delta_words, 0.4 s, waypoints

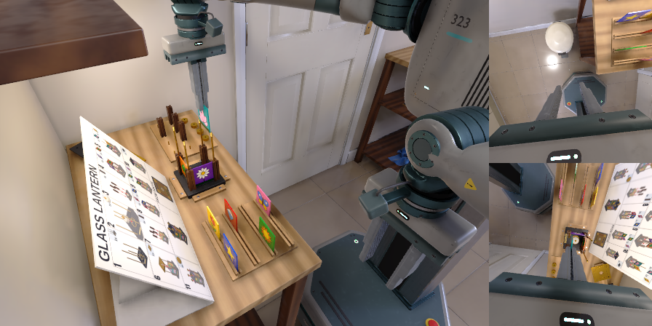R -108 368 643, 1 100 -3, -86 0 -51, 2. L 224 452 251, 0 100 0, -50 0 86, 46. Base. Camera 630, 0 66 75, 100 1 0

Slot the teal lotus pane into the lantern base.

R left 8 down 99 away 16 tipaway 0 close 2 L left 1 B500500500
